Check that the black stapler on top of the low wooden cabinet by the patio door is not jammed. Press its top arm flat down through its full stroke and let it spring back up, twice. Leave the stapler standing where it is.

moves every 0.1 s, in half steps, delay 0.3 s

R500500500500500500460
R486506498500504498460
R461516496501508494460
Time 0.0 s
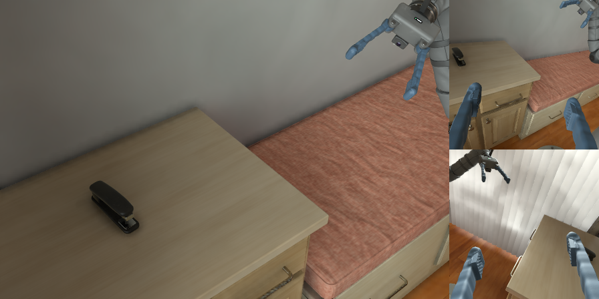C540 R572633460441531425421459545124e644686487 L530650337497535594600500504124e591683256

R430530493500514488500
R401542489501520482500e461504494
R380550486501526480460
R370554484501528478460
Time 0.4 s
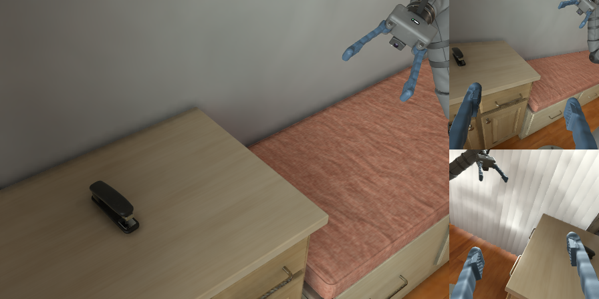C540 R568635460440533427421461547108e642686487 L530650337497535594600500504124e591683256

R366556484501530478460e439502487
R366556484501530478460e433500486
R366558484501530478460e429498485
R366558482501530478460e426496481
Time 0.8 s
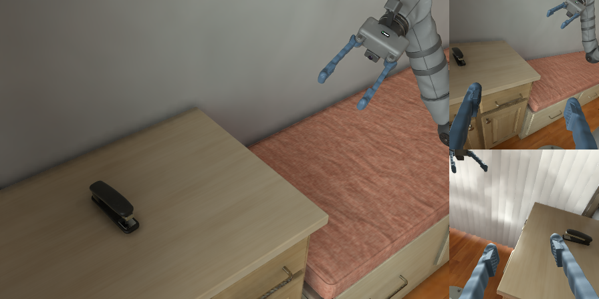C540 R552642458436539434423468556068e637687486 L530650337497535593600500504124e591683256

R368558482502530475460
R367558480502530475460e433480498
R367558480503530477500e440466515
R367560480501530478500e444456529
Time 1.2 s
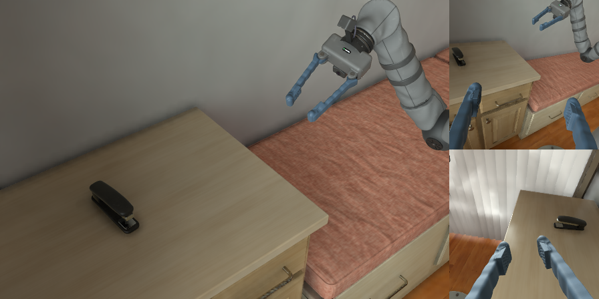C540 R529652455432549445430479568018e624686484 L530650337497535593600500504124e591683256

R370562482501530478500e440446534
R370562482501530478500e434440531
R370562482501532478500e425434524
R369562480501530478500e415430515
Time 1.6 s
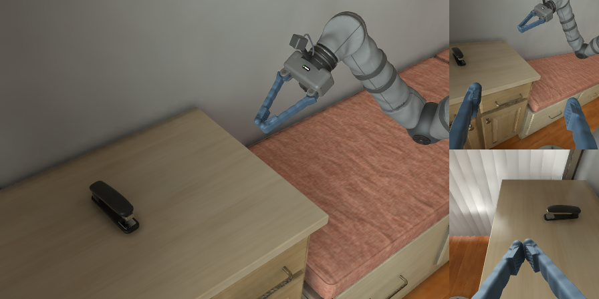C540 R511659452432557454437486576000e616682485 L530650337497535593600500504124e591683256

R371564479503530477500e408426506
R371564479503530477500e402422495
R373564479503530477500e396418484
R373562479501530478500e392414472
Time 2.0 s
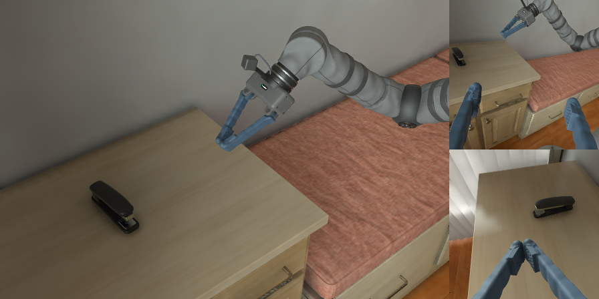C540 R489670448434566466449494586000e601670490 L530650337497535593600500504124e591683256

R383556480501528480500e399418463
R400548483501524484500e410428457
R427534489502518488500e436448463
R457520495501512494500e462468476
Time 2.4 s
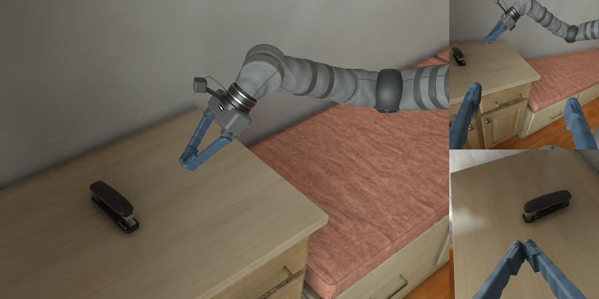C540 R472679445438574474460498592000e590660488 L530650337497535593600500504124e591683256

R480508499
hold
hold
hold
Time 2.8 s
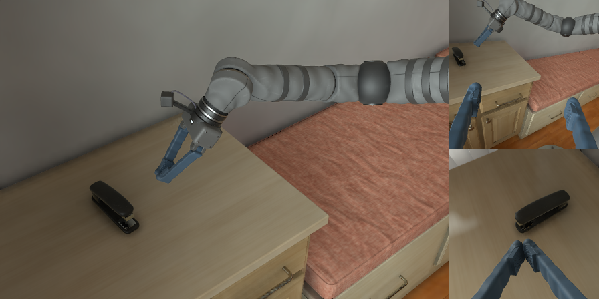C540 R461684443441578481469500595000e577651482 L530650337497535593600500504124e591683256

R470504490
R438506479
R414512469
R408516466
R415522471
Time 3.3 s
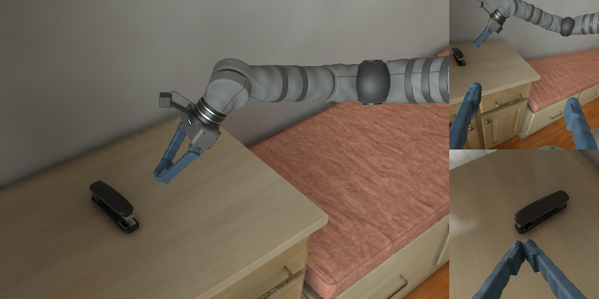C540 R459684443440578481469500595000e575650479 L530650337497535594600500504124e591683256

R425528473
R444538480
R461542486
R478548491
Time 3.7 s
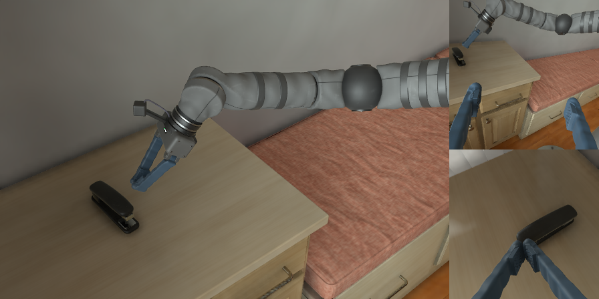C540 R447686439441578480469500595000e567646469 L530650337497535593600500504124e591683256

R491550495
R499552496
R506554499
R508554499
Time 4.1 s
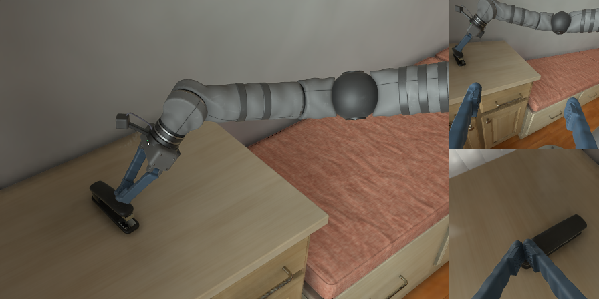C540 R440692436441578481469500595000e561644458 L530650337497535593600500504124e591683256

R510568500
R508566501
R509566503
hold
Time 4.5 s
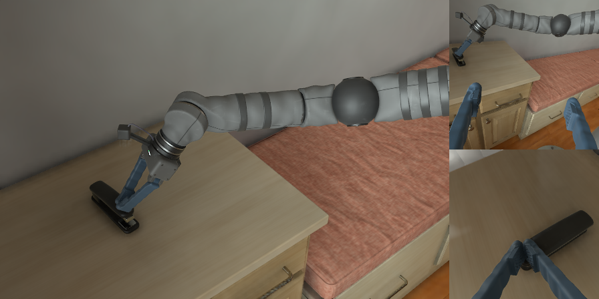C540 R440698435440577481469500595000e562646457 L530650337497535594600500504124e591683256

R507552505
hold
hold
R505536505
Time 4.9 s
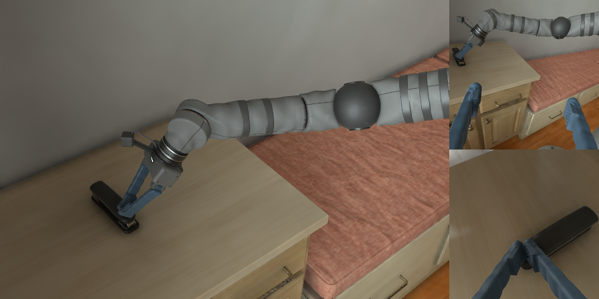C540 R440701435439577481469499595000e563649457 L530650337496535594600501504124e591683256

R501518506
R497496507
R493476507
R493470505
R495468505
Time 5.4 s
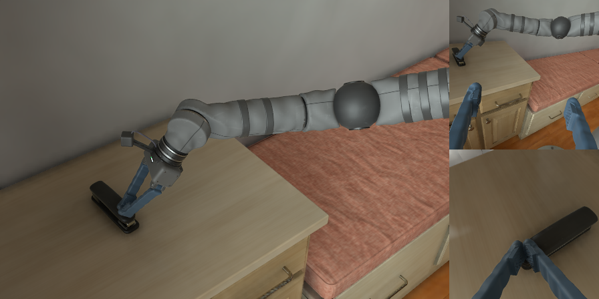C540 R440700435439577481469499595000e563648457 L530650337496535594600501504124e591683256

R496476503
hold
R500498500
R500518500
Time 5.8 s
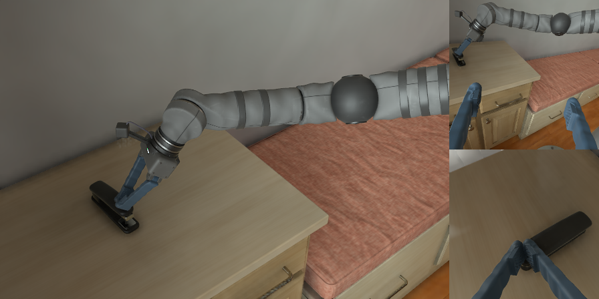C540 R439695436440578481470500595000e561644457 L530650337497535594600500504124e591683256

R504536499
R508548499e506530489
R510556498
R514568498
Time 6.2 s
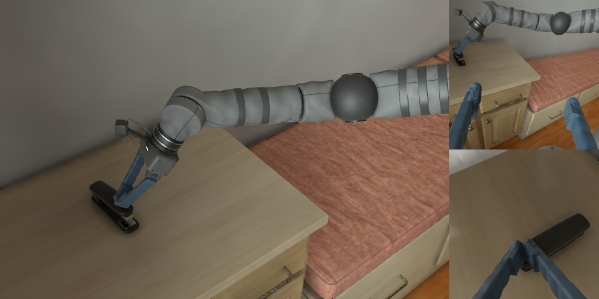C540 R439695436440578481469500595000e561644457 L530650337497535594600500504124e591683256

R514570500
R514570500
hold
R512556502
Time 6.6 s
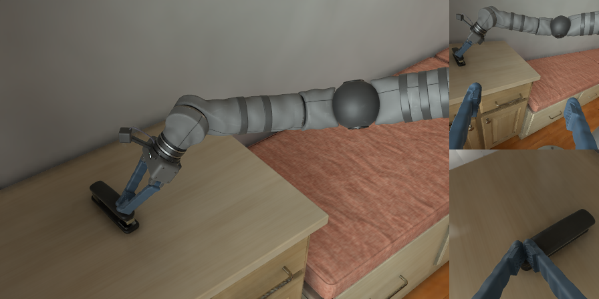C540 R440700435439577481469499595000e563648456 L530650337496535594600501504124e591683256

hold
hold
R509538503
R505520503
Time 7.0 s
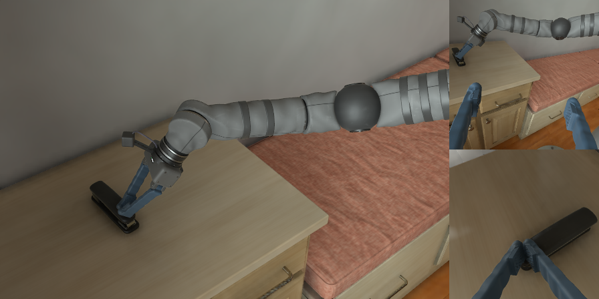C540 R440701435438576481469498595000e563649457 L530650337496535594600501504124e591683256

R499492504
R495466507497502492540
R499446506497500494540
R509430507497500496540
R524412508500500498540
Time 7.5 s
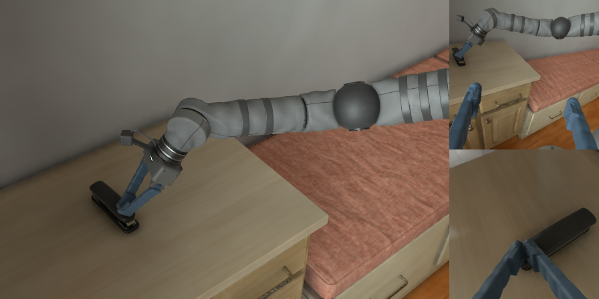C540 R440699435439577481469498595000e563648457 L530650337496535594600500504124e591683256

R538394512500500500540
R557400517500500500540
R572406523500500500540e542494591
R585416527500500500540
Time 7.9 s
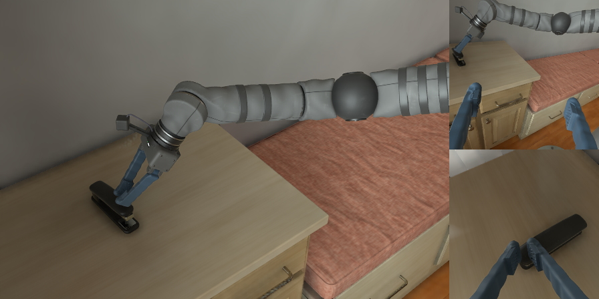C540 R440690436440578481469500595022e562644460 L530650337497535594600500504124e591683256

R591426528500498498540
R585440527500498498527
R572454523
R549472515
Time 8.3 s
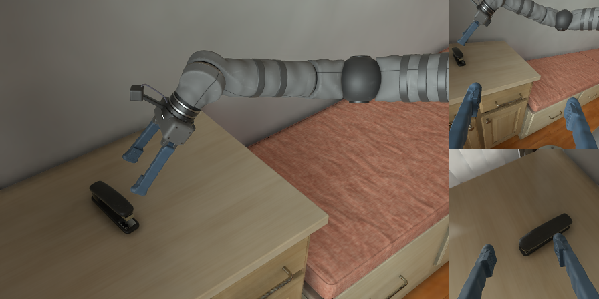C540 R450675439440578481470499595097e568642473 L530650337497535594600500504124e591683256

hold
hold
hold
hold
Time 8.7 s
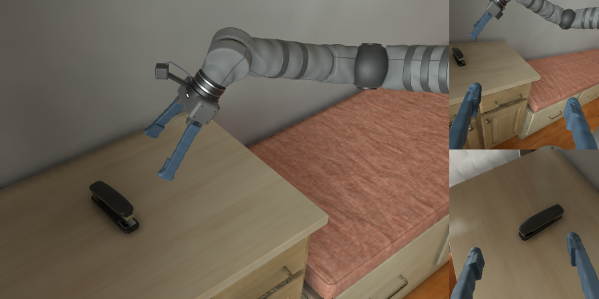C540 R462667443440578481469499595124e575641484 L530650337497535594600500504124e591683256

hold
hold
hold
hold
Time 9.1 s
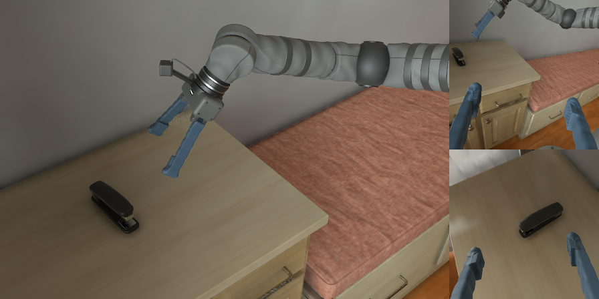C540 R463667443441578481469500595124e576641485 L530650337497535594600500504124e591683256

hold
hold
hold
hold
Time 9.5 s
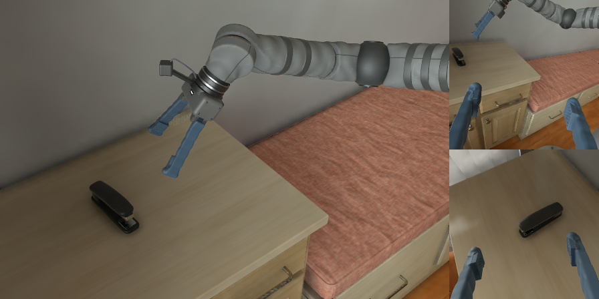C540 R463667443441578481469500595124e576641485 L530650337497535594600500504124e591683256

hold
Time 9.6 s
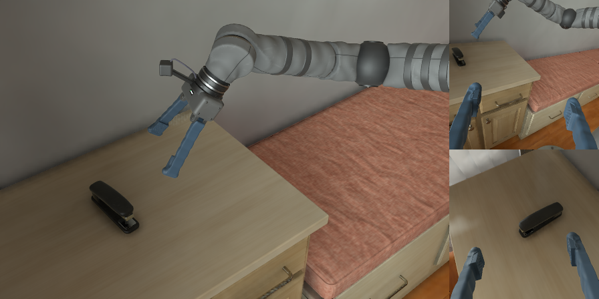C540 R463667443441578481469500595124e576641485 L530650337497535594600500504124e591683256

hold
hold
hold
hold
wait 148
done
